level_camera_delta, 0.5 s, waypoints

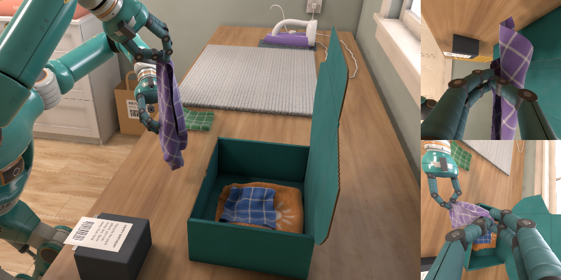R -100 251 754, 53 72 45, 79 -61 4, 0, tips 0 -4 145, 12 6 148, -12 -1 146. L -134 456 808, 23 41 -88, 97 0 25, 0, tips 0 5 145, 12 -3 147, -12 -2 147. Base. Camera 1382, 0 53 85, 100 0 0

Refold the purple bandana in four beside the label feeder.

Rt500531479i500473484m500478486 L502500501t500470480i500525485m500525485 B500500500
